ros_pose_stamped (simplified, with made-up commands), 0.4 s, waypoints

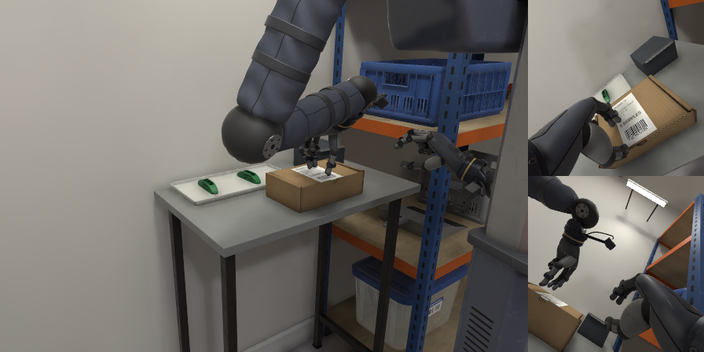R 307 -103 122, 84 42 -35, 31 16 94, 30, tips 15 25 124, 24 69 126, 6 69 125, -10 40 66, -21 39 60. L 365 96 97, 6 2 -100, -96 -26 -6, 39, tips 15 -19 124, 23 -73 125, 6 -73 125, -10 -40 66, -21 -39 60. Base. Camera -463 558 395, 88 -34 -33, -36 -93 0
right_pose: {position: {x: 0.3071, y: -0.1027, z: 0.1217}, orientation: {x: 0.429, y: 0.699, z: 0.488, w: 0.300}}
right_gripper: {position: 0.0297}
right_thumb: {thumb_x: 0.0147, thumb_y: 0.0246, thumb_z: 0.1245}
right_index: {index_x: 0.0240, index_y: 0.0694, index_z: 0.1258}
right_middle: {middle_x: 0.0064, middle_y: 0.0692, middle_z: 0.1253}
right_ring: {ring_x: -0.0097, ring_y: 0.0399, ring_z: 0.0657}
right_little: {little_x: -0.0215, little_y: 0.0388, little_z: 0.0596}
left_pose: {position: {x: 0.3652, y: 0.0956, z: 0.0966}, orientation: {x: -0.795, y: 0.606, z: -0.017, w: 0.028}}
left_gripper: {position: 0.0392}
left_thumb: {thumb_x: 0.0153, thumb_y: -0.0186, thumb_z: 0.1242}
left_index: {index_x: 0.0235, index_y: -0.0728, index_z: 0.1251}
left_middle: {middle_x: 0.0063, middle_y: -0.0728, middle_z: 0.1249}
left_ring: {ring_x: -0.0098, ring_y: -0.0402, ring_z: 0.0659}
left_little: {little_x: -0.0214, little_y: -0.0392, little_z: 0.0597}
base: {forward: 0.0000, left: 0.0000, turn_left: 0.000}

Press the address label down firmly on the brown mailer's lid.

right_pose: {position: {x: 0.3061, y: -0.1025, z: 0.1218}, orientation: {x: 0.429, y: 0.699, z: 0.488, w: 0.300}}
right_gripper: {position: 0.0292}
right_thumb: {thumb_x: 0.0148, thumb_y: 0.0244, thumb_z: 0.1245}
right_index: {index_x: 0.0239, index_y: 0.0687, index_z: 0.1258}
right_middle: {middle_x: 0.0064, middle_y: 0.0693, middle_z: 0.1252}
right_ring: {ring_x: -0.0097, ring_y: 0.0398, ring_z: 0.0656}
right_little: {little_x: -0.0213, little_y: 0.0388, little_z: 0.0596}
left_pose: {position: {x: 0.3639, y: 0.1041, z: 0.1744}, orientation: {x: -0.797, y: 0.603, z: -0.019, w: 0.029}}
left_gripper: {position: 0.0449}
left_thumb: {thumb_x: 0.0151, thumb_y: -0.0167, thumb_z: 0.1240}
left_index: {index_x: 0.0234, index_y: -0.0763, index_z: 0.1250}
left_middle: {middle_x: 0.0063, middle_y: -0.0763, middle_z: 0.1248}
left_ring: {ring_x: -0.0095, ring_y: -0.0402, ring_z: 0.0661}
left_little: {little_x: -0.0214, little_y: -0.0393, little_z: 0.0594}
base: {forward: 0.0000, left: 0.0000, turn_left: -0.001}
